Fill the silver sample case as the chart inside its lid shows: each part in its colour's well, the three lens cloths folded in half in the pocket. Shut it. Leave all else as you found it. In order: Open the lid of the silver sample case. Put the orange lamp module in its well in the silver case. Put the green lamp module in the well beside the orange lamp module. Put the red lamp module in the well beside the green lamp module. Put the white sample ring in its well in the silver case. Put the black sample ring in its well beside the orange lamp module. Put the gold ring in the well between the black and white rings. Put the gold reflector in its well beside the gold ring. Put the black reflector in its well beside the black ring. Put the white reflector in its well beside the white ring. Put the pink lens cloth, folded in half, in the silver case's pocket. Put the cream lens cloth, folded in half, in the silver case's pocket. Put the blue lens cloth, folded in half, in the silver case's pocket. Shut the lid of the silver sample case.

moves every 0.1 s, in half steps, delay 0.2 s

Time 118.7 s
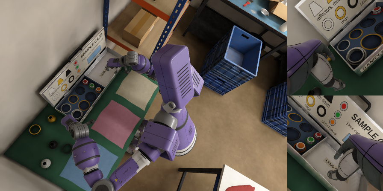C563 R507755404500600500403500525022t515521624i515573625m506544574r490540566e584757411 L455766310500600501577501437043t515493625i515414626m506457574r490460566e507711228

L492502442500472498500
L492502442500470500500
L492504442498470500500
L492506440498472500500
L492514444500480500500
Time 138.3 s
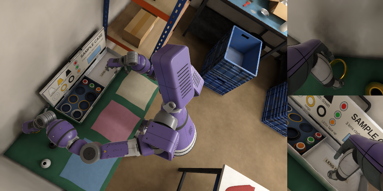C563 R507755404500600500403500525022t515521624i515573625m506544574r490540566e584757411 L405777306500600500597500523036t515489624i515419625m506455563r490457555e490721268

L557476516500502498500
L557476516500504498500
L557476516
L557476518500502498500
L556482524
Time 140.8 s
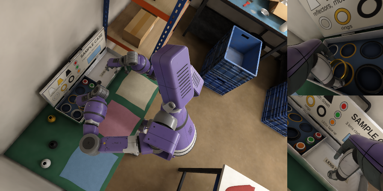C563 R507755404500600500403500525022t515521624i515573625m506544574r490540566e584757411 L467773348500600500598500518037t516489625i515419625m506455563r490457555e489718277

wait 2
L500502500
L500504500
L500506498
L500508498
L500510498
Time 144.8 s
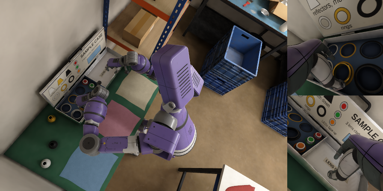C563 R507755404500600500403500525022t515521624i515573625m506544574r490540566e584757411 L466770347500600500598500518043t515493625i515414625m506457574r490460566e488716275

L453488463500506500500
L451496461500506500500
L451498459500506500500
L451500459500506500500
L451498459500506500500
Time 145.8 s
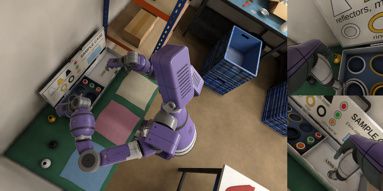C563 R507755404500600500403500525022t515521624i515573625m506544574r490540566e584757411 L442765327500600500600500507043t515493625i515414625m506457574r490460566e490710256

L441506486500502502500
L438510496500502502500
L440514504
L452524505
L468534504
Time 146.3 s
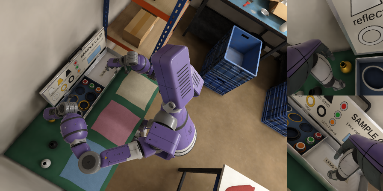C563 R507755404500600500403500525022t515521624i515573625m506544574r490540566e584757411 L426766322500600500600500504043t515493625i515414625m506457574r490460566e489710259

L482534503
L494524500
L500514500
L500506500
hold
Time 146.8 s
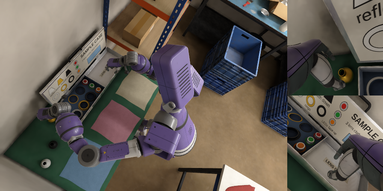C563 R507755404500600500403500525022t515521624i515573625m506544574r490540566e584757411 L420773323500600500600500504043t515493625i515414625m506457574r490460566e489713263

hold
L500502500t499498500i500503500
L500506500t499493500i500508500
L500510500t500489500i500512500
L500514500t500490500i500510500
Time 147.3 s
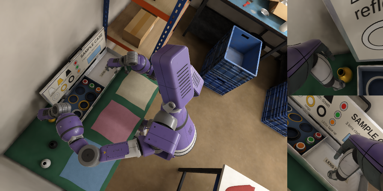C563 R507755404500600500403500525022t515521624i515573625m506544574r490540566e584757411 L420775323500600500600500504039t515491625i515417625m506457574r490460566e489714264

L500518500t500492500i500505500
L500520500t500498500i500503500
L500518500t500502500i500501500
L502516500t500497499i500506499m500500499r500500499
L500510500t500498500i500501500m500500501r500500499
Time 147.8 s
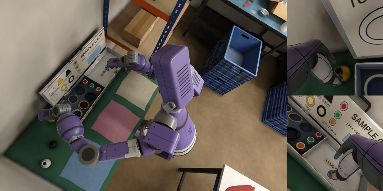C563 R507755404500600500403500525022t515521624i515573625m506544574r490540566e584757411 L420779323500600500600500504025t515481625i515426625m506457574r490460566e489716264

L500506500t500496500i500503500m500499500
L500504500t500500501i500498500m500500501r500500501
Lt500501500r500500501
Lt500501500
hold
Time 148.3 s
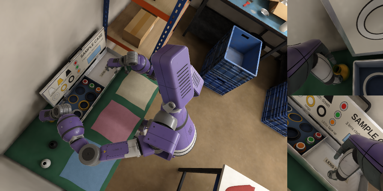C563 R507755404500600500403500525022t515521624i515573625m506544574r490540566e584757411 L420781323500600500600500504022t515479625i515428625m506457574r490460566e489716265

Lt500496500i500502501
Lt500494500i500504501
Lt500494500i500504500
Lt500495500i500507500
Lt500495500i500507500
Lt500495500i500506500
Lt500495500i500507500
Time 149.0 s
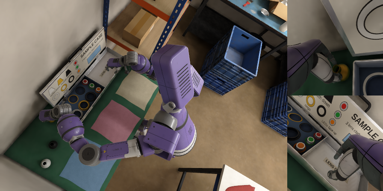C563 R507755404500600500403500525022t515521624i515573625m506544574r490540566e584757411 L420781323500600500600500504014t515473625i515432626m506457574r490460566e489716265

Lt500498499i500505499
Lt500494498i501509497m500500498r500500498
Lt501491497i502510496m500500497r500500497
Lm500500497
Lt501489497i501509498m500500497r500500497
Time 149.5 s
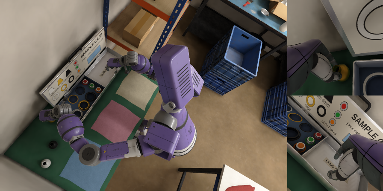C563 R507755404500600500403500525022t515521624i515573625m506544574r490540566e584757411 L420781323500600500600500504009t515471625i515438626m506457573r490460565e489716265

Lm500500497r500500497
Lm500500497
Lm500500497r500500497
hold
Lt500491498i502510497m500500497r500499497
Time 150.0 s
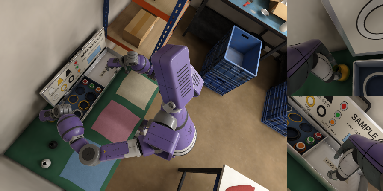C563 R507755404500600500403500525022t515521624i515573625m506544574r490540566e584757411 L420781323500600500600500504008t515470624i515437626m506456569r490460561e489716265

L500498500
L502490500m500500497r500499498
L502480498
L504466496
L508454493m500499498r500499499
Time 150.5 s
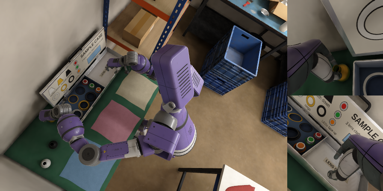C563 R507755404500600500403500525022t515521624i515573625m506544574r490540566e584757411 L420779323500600500600500504008t515470624i516438626m507456565r490459557e489716264

L518448493
L528448492
L538456493
L546464497
L547472511
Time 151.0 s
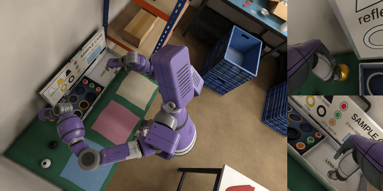C563 R507755404500600500403500525022t515521624i515573625m506544574r490540566e584757411 L424768322499600500600501504009t515470624i516438626m507455563r490458556e490711259

L544480527
L537490544500500498500
L530498552
L526500554
L524500555
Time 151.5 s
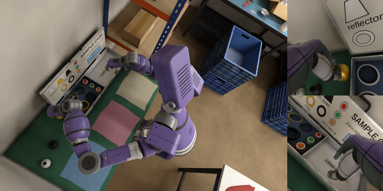C563 R507755404500600500403500525022t515521624i515573625m506544574r490540566e584757411 L436762328500600500600500504009t515470624i516438626m507455563r490458556e489709259

L526500558
L526502556
L526502556
L526500556
L524504557
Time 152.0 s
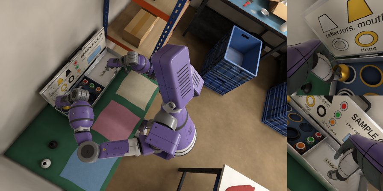C563 R507755404500600500403500525022t515521624i515573625m506544574r490540566e584757411 L442762341500600500600500504009t515470624i516438626m507455563r490458556e487710269

L522510553
L517526539
L508538526
L503536514
L500526506
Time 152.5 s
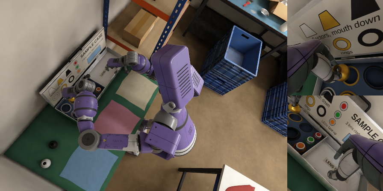C563 R507755404500600500403500525022t515521624i515573625m506544574r490540566e584757411 L448766356500600500600500504009t515470624i516438626m507455563r490458556e487713282

L500512502
L500504500
hold
hold
L500502500
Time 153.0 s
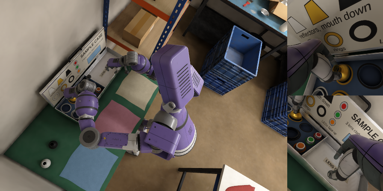C563 R507755404500600500403500525022t515521624i515573625m506544574r490540566e584757411 L448770357500600500600500504009t515470624i516438626m507455563r490458556e488715284

hold
L500504500
L500508498
L500510498
L498510498
L500510500
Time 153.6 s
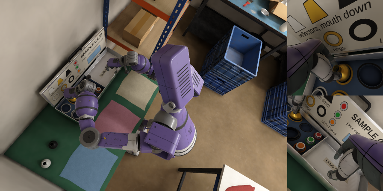C563 R507755404500600500403500525022t515521624i515573625m506544574r490540566e584757411 L448771357500600500600500504009t515470624i516438626m507455563r490458556e488716283

L500512500
L500510500
L500510500
L500508500
L500506500
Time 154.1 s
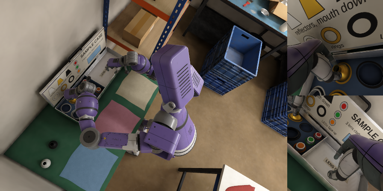C563 R507755404500600500403500525022t515521624i515573625m506544574r490540566e584757411 L448774357500600500600500504009t515470624i516438626m507455563r490458556e488717284

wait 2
Lt500495499i500505499
Lt500501500i500501500
Li500499500
Lt500502500i500499500
Lt500502500i500498500
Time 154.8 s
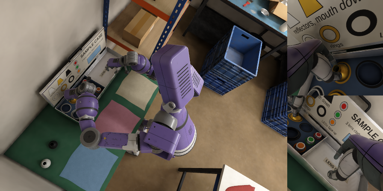C563 R507755404500600500403500525022t515521624i515573625m506544574r490540566e584757411 L448775357500600500600500504011t515472625i516437626m507455563r490458556e488717284

Lt500503500i500497500
Lt500505500i500493500m500501504r500501504
Lt500503500r500502506
Lm500500506r500502506
Lm500500506r500501506
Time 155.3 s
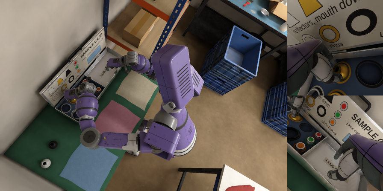C563 R507755404500600500403500525022t515521624i515573625m506544574r490540566e584757411 L448775357500600500600500504017t515476625i516432626m507456565r490458558e488717284

Lm500500506
Lm500500505
Li499501499m500500502r500500501
Lm500500502
hold
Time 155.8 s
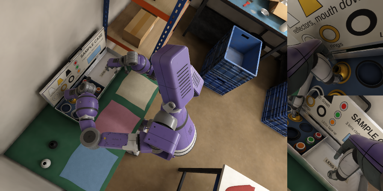C563 R507755404500600500403500525022t515521624i515573625m506544574r490540566e584757411 L448775357500600500600500504019t515477625i515430625m507456573r490460566e488717284

hold
L500490500
L500478498
L498462496
L497454490
L492462470
L487478451
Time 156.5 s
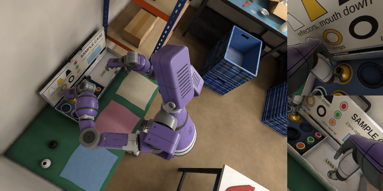C563 R507755404500600500403500525022t515521624i515573625m506544574r490540566e584757411 L448769356500600500600500504019t515477625i515430625m507456574r490460566e487714282

L484490439
L484496435502502500500
L484500435
L484502437
L484502439
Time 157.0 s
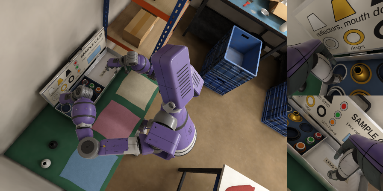C563 R507755404500600500403500525022t515521624i515573625m506544574r490540566e584757411 L444765342500600501600500503019t515477625i515430625m507456574r490460566e488712267

L484500435498502500500
L484498437
L484500435
L484500437
L484500437500502498500
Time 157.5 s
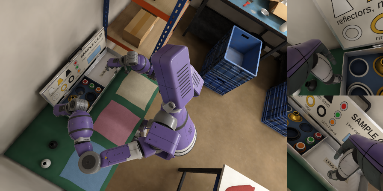C563 R507755404500600500403500525022t515521624i515573625m506544574r490540566e584757411 L441765326500600500600500502019t515477625i515430625m507456574r490460566e491710255

L484500437
L484500437
L484500437
L484500435500502500500
L484500435
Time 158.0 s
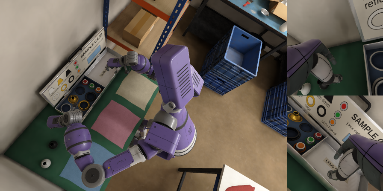C563 R507755404500600500403500525022t515521624i515573625m506544574r490540566e584757411 L436765308500600500600500501019t515477625i515430625m507456574r490460566e497708240

L484500435
L484506437
L484516441500502502500
L487530451
L489540463500500500500
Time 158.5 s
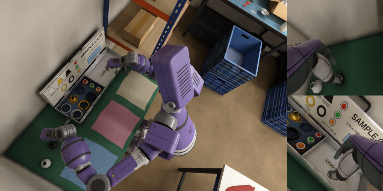C563 R507755404500600500403500525022t515521624i515573625m506544574r490540566e584757411 L431766291500600500600500500019t515477625i515430625m507456574r490460566e503706231

L495536478
L495526486
hold
L500504498
hold
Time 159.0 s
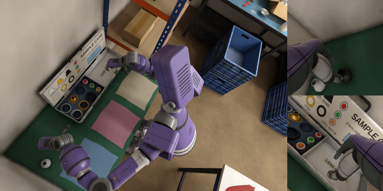C563 R507755404500600500403500525022t515521624i515573625m506544574r490540566e584757411 L429774283500600500600500499019t515477625i515430625m507456574r490460566e505708229

hold
L500502500t500502500i500498500
L500506500
L500510502
L500514502e496498504
L500516500
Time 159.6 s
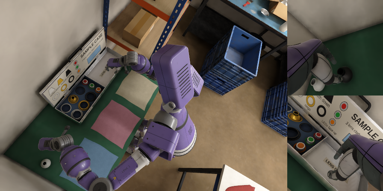C563 R507755404500600500403500525022t515521624i515573625m506544574r490540566e584757411 L429775283500600500600500499021t515479625i515428625m507456574r490460566e505708230

L500516500
L502520500
L500516500
L500512500
L500508500
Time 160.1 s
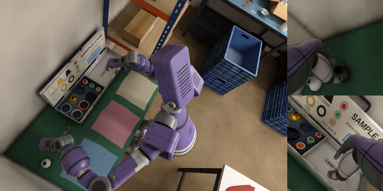C563 R507755404500600500403500525022t515521624i515573625m506544574r490540566e584757411 L430780283500600500600500499022t515479625i515428625m507456574r490460566e504709231

hold
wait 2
Lt500494500i500504500
hold
Lt500494500i500504500
Lt500495500i500504500
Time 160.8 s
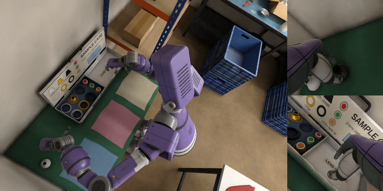C563 R507755404500600500403500525022t515521624i515573625m506544574r490540566e584757411 L430781283500600500600500499020t515478625i515429625m507456574r490460566e504709231

Lt500495500i500504500
Lt500496500i500504500
Lt500496500i500504500
Lt500499500i500501500
Lt501495499i501504499m500500499
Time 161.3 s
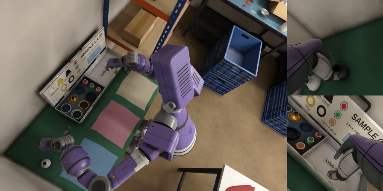C563 R507755404500600500403500525022t515521624i515573625m506544574r490540566e584757411 L430781283500600500600500499009t515469625i515435625m507456574r490460566e504709231

Lt501491497i502508498m500500497r500500497
Li501508498
Lt501491498i501509498m500500497r500500497
Lt500492498m500500497r500500497
Lm500500497
Lm500500497r500500497
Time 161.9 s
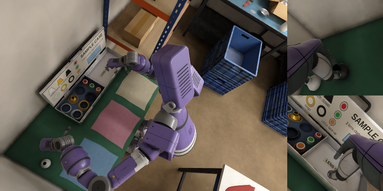C563 R507755404500600500403500525022t515521624i515573625m506544574r490540566e584757411 L430781283500600500600500499007t515468624i515436625m507456571r490460562e504709231

hold
Lm500500497r500499497
L500494502
L500484502m500500497r500499498
L502468504
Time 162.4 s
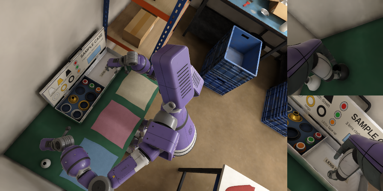C563 R507755404500600500403500525022t515521624i515573625m506544574r490540566e584757411 L430781283500600500600500499007t515468624i515436625m507456567r490459558e504709231

L502454506t501491498m500499497r500499499
L503442510
L503438516
L506448530r500499499
L509466547
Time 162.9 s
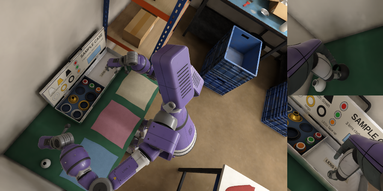C563 R507755404500600500403500525022t515521624i515573625m506544574r490540566e584757411 L430769285500600500600500499007t515468625i515436626m507455563r490458556e505707229

L512482561
L512490567
L514494567
L515496569e473502542
L514496567
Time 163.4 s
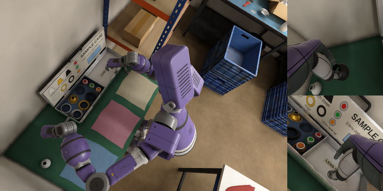C563 R507755404500600500403500525022t515521624i515573625m506544574r490540566e584757411 L433762301500600500600500499007t515468625i515436626m507455563r490457556e499707237

L514496567
L514496567500502500500
L514496565
L516496567
L520498565
